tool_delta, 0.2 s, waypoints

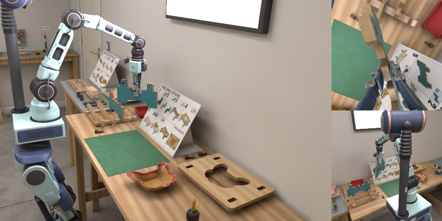R -140 518 1663, 0 100 1, 37 -1 93, 15. Base. Camera 768, 1 35 94, 100 -4 0

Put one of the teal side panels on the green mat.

R469455504500499485487
